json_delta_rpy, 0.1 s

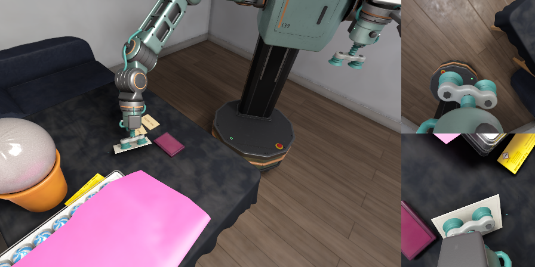R 731 -527 28, 56 11 -82, 45 -87 19, 0. L 585 -5 303, 0 0 -100, 0 -100 0, 40. Camera 1123 -316 544, -69 -3 -73, -13 99 9

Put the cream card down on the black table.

{"right": {"position": {"x": 1.3, "y": 1.6, "z": -2.7}, "rotation": {"roll": -2.6, "pitch": 2.6, "yaw": 1.3}}}
